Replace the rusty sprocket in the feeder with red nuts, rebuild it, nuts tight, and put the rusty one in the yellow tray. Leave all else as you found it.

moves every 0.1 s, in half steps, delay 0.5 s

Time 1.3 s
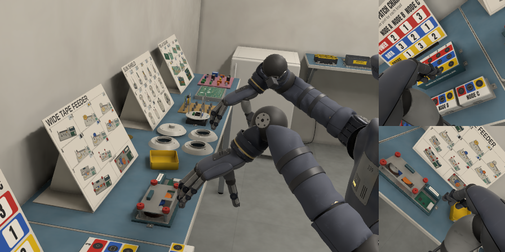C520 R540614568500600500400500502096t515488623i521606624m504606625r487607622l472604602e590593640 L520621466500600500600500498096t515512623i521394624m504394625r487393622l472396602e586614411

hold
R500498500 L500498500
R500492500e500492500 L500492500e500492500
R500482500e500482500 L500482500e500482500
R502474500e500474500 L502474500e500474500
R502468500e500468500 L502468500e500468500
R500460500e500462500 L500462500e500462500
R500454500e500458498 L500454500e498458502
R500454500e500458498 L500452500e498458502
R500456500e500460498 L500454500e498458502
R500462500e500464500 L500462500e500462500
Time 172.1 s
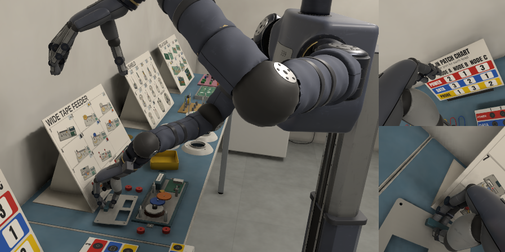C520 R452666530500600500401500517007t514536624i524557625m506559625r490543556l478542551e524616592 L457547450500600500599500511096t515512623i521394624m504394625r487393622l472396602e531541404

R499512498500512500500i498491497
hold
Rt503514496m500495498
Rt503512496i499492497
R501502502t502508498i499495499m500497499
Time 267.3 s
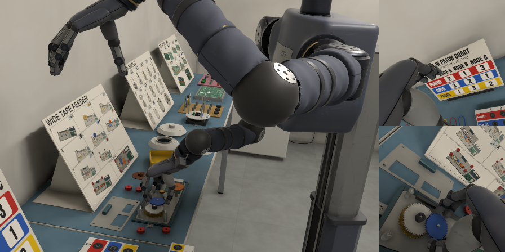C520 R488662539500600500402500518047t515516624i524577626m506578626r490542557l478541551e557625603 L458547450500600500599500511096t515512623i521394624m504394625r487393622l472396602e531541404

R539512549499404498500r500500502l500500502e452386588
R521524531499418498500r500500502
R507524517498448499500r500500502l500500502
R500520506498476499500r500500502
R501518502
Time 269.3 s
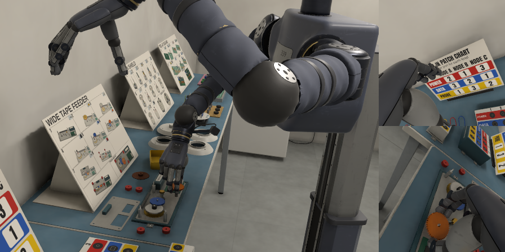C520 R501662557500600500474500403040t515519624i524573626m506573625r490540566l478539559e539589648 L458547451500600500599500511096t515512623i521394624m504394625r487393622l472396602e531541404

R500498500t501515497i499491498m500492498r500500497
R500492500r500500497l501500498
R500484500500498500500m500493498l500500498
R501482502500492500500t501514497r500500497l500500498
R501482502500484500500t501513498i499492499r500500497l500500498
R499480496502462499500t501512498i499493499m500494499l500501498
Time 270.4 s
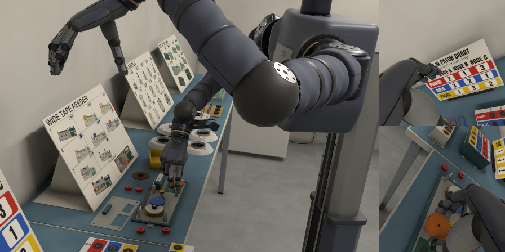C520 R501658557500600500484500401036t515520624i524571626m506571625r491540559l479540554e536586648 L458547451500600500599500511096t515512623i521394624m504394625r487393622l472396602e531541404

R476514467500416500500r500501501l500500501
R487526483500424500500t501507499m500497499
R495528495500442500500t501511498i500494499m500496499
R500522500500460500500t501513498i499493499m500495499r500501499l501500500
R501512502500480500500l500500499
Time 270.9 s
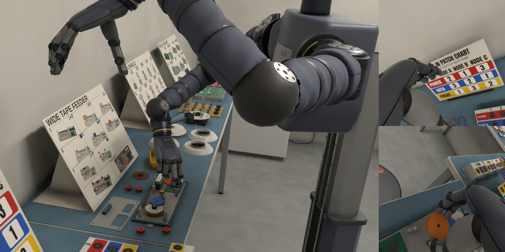C520 R494655549500600500557500418036t515520624i524571626m506571625r490541557l478541552e515591630 L457547451500600500599500511096t515512623i521394624m504394625r487393622l472396602e531541404

Rr500501498
R500500500501500502500t501511498
Rt501509499i499494499m500496499l500501499
Rt501508499i500495499
Rt500506499m500497499l501500500
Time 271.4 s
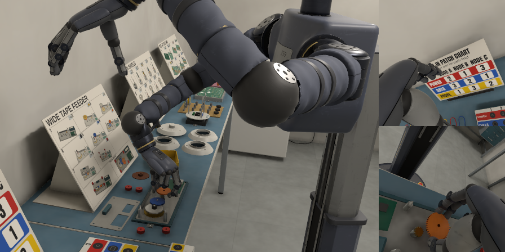C520 R492661545501600500592499460036t515520624i524571626m506571625r490543558l478541553e507593615 L458547450500600500599500511096t515512623i521394624m504394625r487393622l472396602e531541404

R500500500i500496499r500499501l501499501
R499502498t500506499m500498499r500499502l501499502
R499504498t501506499r500499502
R502508499t501509499i499496499m500497499
R502512499t501511498i499495499m500496499
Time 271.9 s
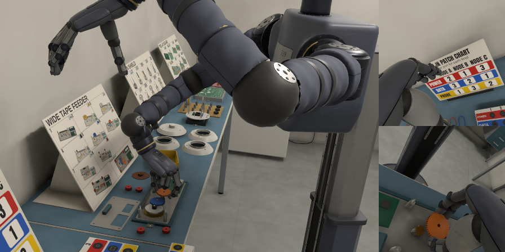C520 R492661545500600500592500461036t515520624i524571626m506571625r490543556l478542551e507593615 L458547450500600500599500511096t515512623i521394624m504394625r487393622l472396602e531541404

R500516500t501513498i499494499m500495499r500501499l500500499
R500512500r500501498l500501498
hold
Rt501510499
Rt501509499m500496499
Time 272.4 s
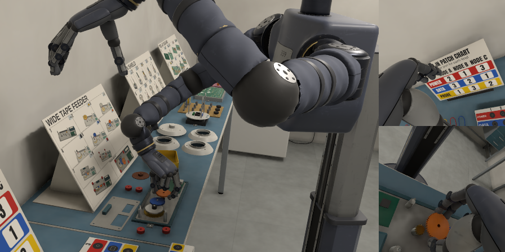C520 R492663545500600500592500461036t515520624i524571626m506571625r490542558l478541553e507594615 L458547450500600500599500511096t515512623i521394624m504394625r487393622l472396602e531541404

Rt501507499i499496499m500497499
R500498500t500503500i500499500m500499500
Rt500499500i500501500m500501500
R500496500t500498500i500502500m500502500
R500494500t500497500i500504500m500504500
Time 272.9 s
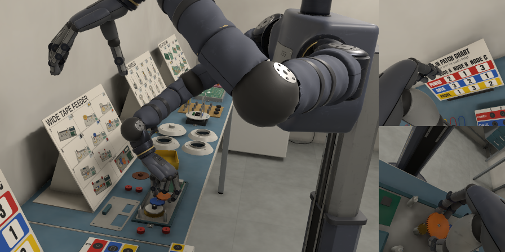C520 R492664545500600500592500461036t515520625i524571626m506571625r490543557l478542551e507594614 L458547450500600500599500511096t515512623i521394624m504394625r487393622l472396602e531541404

R500488500t500496500i500505500m500505500
R500478500t500495500i500507500m500507500r500499502l500498504
R500462500t500497500r500497504l500499503
R500452500r500498506l501498506
R501468502i499501500r500499503
R501490502r500500502l500500503
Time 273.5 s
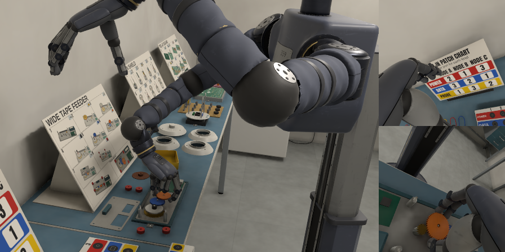C520 R492663545500600500592500461044t514516625i524575626m506575626r490543556l478542551e507594615 L458547450500600500599500511096t515512623i521394624m504394625r487393622l472396602e531541404

Rr500500502l500500502
Rl500500502
R499500498500504500500t501505500i500495500m500495500r500500504
R493500496500530500500t501512500i500488500m500488500
R482500495500558500500t500512500i500488500m500488500e519498532
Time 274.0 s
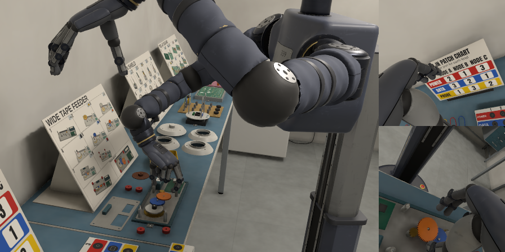C520 R492655545500600500592500461052t514513625i524580626m506580626r490541562l479539557e506591617 L458547450500600500599500511096t515512623i521394624m504394625r487393622l472396602e531541404

R471500492500578500500t500506499i500497499m500497499r499500500
R463498486500590500500i500497500m500497500
R451500483500598500500t500504499i500496499m500497499
R443500481499602502500t501512497i500491498m500492498r500500498l501500498
R440500478499602502500t500501500i500498500m500499500r501500500l500499500
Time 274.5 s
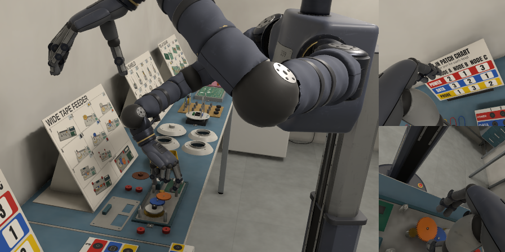C520 R490655544500600500581500441033t515523625i523570626m506570626r490540566l479540559e508591620 L457547450500600500599500511096t515512623i521394624m504394625r487393622l472396602e531541404

R439498476498598501500t501506499i500497500m500496500r501500499l500500499
R437498476499596502500t499495502i500504501m500503501r500500501l500500501e518532484
R435500475501596502500e519546465
R435500475501596502500e516556446
R432500474501602502500t500498500e514560423
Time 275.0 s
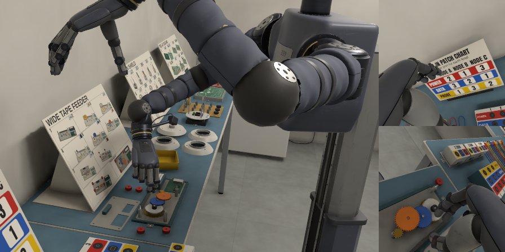C520 R478655540500600501512501401018t515531623i523564624m506565624r490540565l479540558e516593628 L458547451500600500599500511096t515512623i521394624m504394625r487393622l472396602e531541404

R437508476501606502500
R454522484502602501500
R474536491502594501500
R491538496503582503500
R500530500502566501500
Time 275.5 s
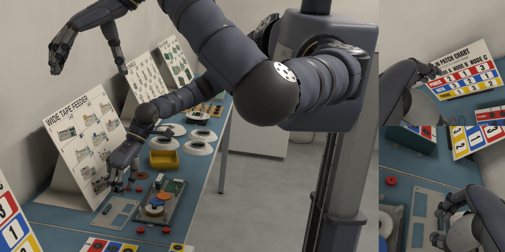C520 R460655534501600500428501430025t515527625i524567625m506567625r490540566l478539559e520605616 L458547451500600500599500511096t515512623i521394624m504394625r487393622l472396602e530541404

R502516499502536501500
hold
hold
R500500500500500500500
hold
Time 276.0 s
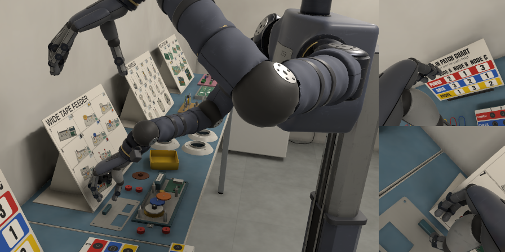C520 R451662530500600499400500509026t515527624i524567625m506567625r490540566l478539559e525617592 L458547450500600500599500511096t515512623i521394624m504394625r487393622l472396602e531541404

R502502499500502500500
R502508499500504500500
R501516502
R501520502
R501524502e498498501
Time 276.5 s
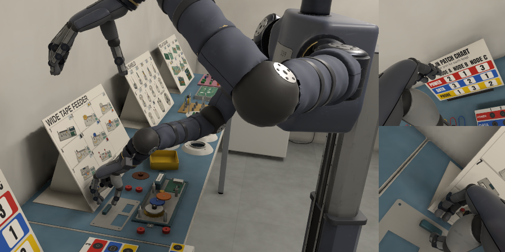C520 R451663530500600500402500519026t515527624i524567625m506567625r490540566l478539559e526617590 L458547451500600500599500511096t515512623i521394624m504394625r487393622l472396602e531541404

R500522500
hold
hold
Rm501503501
hold
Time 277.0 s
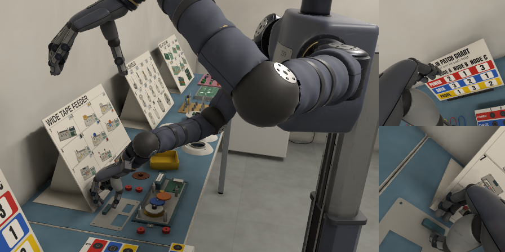C520 R452667530500600500402500521026t515527624i524567625m506567625r490540566l478539559e526617589 L458547450500600500599500511096t515512623i521394624m504394625r487393622l472396602e531541404

Rt500506500i500495500m500497501
Rt500510500i500490500m500497501
Rt500504500i500495500m500496500
Rt500504500i500495500m500495500
Rt500503500i500497500m500495500
Rt501505499i500497499m500498499
R500502500t501512496i499494497m500496497r500500497l501500498
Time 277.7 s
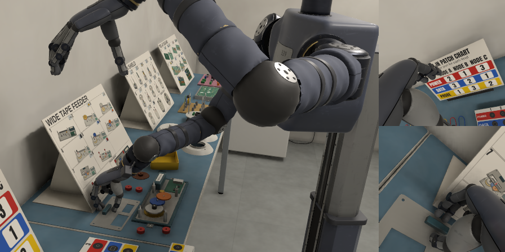C520 R452669530500600500402500521021t515529624i524565625m506565625r490540566l478539559e526617589 L458547451500600500599500511096t515512623i521394624m504394625r487393622l472396602e531541404

Rt502517493i498491496m499494496
Rt502516494i498492497r500500497l501500497
Ri498491497m500494497r500500497
Rl501500498
Rm500494498r500500497l500500498
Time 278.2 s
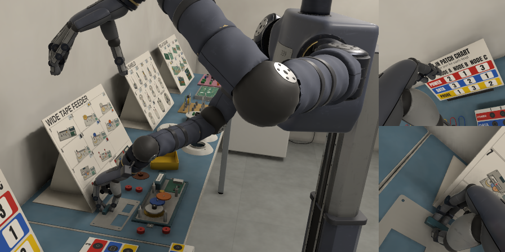C520 R451669530500600500402500521009t515535624i524559625m506559625r490540565l479539559e526617589 L458547451500600500599500511096t515512623i521394624m504394625r487393622l472396602e531541404

R500498500r500500497l500500498
R500490500
R500482500r500501497l500501498
R498474501
R500464500
R500444500500498500500r500501499l500501498
